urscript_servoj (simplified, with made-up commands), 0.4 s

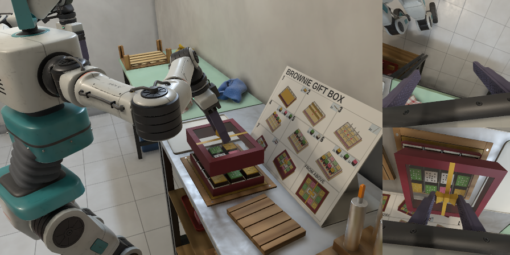R joints 95 95 -94 134 -110 82 -112, 375 -423 123, 33 -17 -93, 47 88 1, 53. L joints 103 70 -75 125 -70 109 -120, 329 290 237, 0 0 -100, 0 100 0, 128. Torso joints 335. Base. Camera -307 -999 620, 62 64 -47, 69 -72 -8
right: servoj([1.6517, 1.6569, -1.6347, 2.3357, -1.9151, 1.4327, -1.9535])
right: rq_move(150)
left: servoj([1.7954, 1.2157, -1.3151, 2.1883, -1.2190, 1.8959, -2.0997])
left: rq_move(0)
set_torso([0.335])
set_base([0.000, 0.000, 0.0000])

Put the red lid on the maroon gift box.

right: servoj([1.6602, 1.7610, -1.7225, 2.3504, -1.9704, 1.3567, -2.0228])
right: rq_move(185)
left: servoj([1.7980, 1.2143, -1.3140, 2.1882, -1.2174, 1.8988, -2.0980])
set_torso([0.334])
set_base([0.000, 0.000, 0.0001])
